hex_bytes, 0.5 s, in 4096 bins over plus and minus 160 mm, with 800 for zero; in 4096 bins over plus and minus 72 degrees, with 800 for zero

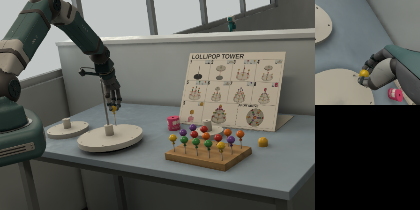R -243 483 1861, -6 97 -22, 32 23 92, 17, tips 16 29 124, 21 61 125, 4 61 125. Base. Camera 598, -3 26 97, 99 13 0

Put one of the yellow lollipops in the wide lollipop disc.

80581E8718017FB7F2FA6800800800800800800800800800800800800
